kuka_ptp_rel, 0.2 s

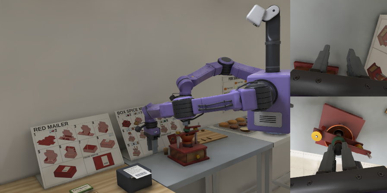R joints 113 3 70 83 89 90 46, 464 71 203, 0 0 -100, 1 -100 0, 18. L joints 84 32 83 69 -63 -94 -54, 607 201 76, 0 0 -100, 87 -50 0, 41. Torso joints 828. Base. Camera -137 1360 568, 55 -82 -15, -84 -54 -7

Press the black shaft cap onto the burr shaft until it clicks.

R: GRIP(0.0)
